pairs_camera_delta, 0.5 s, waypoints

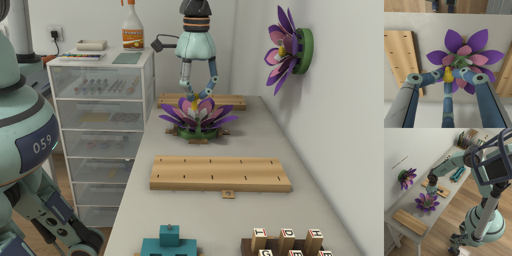R 6 -84 707, -2 90 43, 48 -37 80, 18, tips 0 -17 146, 15 9 146, -15 9 145. Base. Camera 365, 3 -90 -44

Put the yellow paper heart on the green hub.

position x=+14 y=+9 z=+53 rotation rx=+0.6 ry=+0.0 rz=+0.0 grip=-15 thumb thumb_x=+0 thumb_y=+8 thumb_z=-3 index index_x=-9 index_y=-5 index_z=-4 middle middle_x=+9 middle_y=-6 middle_z=-5
